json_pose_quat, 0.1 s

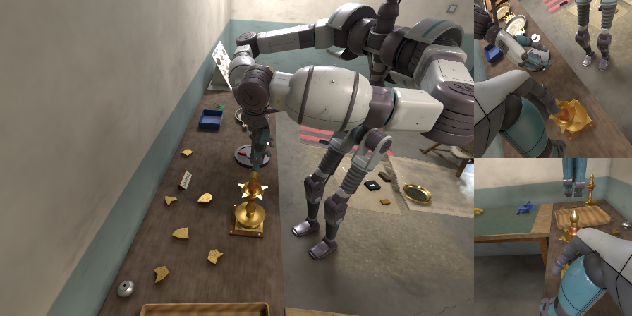R 545 47 223, -43 41 -81, 69 73 0, 29, tips 21 24 153, 22 92 155, 9 54 93. L 718 228 340, 21 31 -93, 51 78 37, 47, tips 22 -24 153, 33 -92 154, 9 -92 154. Base. Camera 1062 763 839, -36 -70 -61, -90 43 4
{"right": {"position": [0.545, 0.047, 0.223], "rotation": [0.291, -0.353, -0.882, -0.114], "gripper": 0.029, "thumb": [0.021, 0.024, 0.153], "index": [0.022, 0.092, 0.155], "middle": [0.009, 0.054, 0.093]}, "left": {"position": [0.718, 0.228, 0.340], "rotation": [0.056, 0.282, 0.941, 0.180], "gripper": 0.047, "thumb": [0.022, -0.024, 0.153], "index": [0.033, -0.092, 0.154], "middle": [0.009, -0.092, 0.154]}, "base": [0.000, 0.000, 0.000]}

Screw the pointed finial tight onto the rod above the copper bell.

{"right": {"position": [0.546, 0.048, 0.222], "thumb": [0.022, 0.023, 0.153]}, "left": {"position": [0.739, 0.261, 0.353], "rotation": [0.055, 0.281, 0.941, 0.181], "index": [0.034, -0.091, 0.154]}}
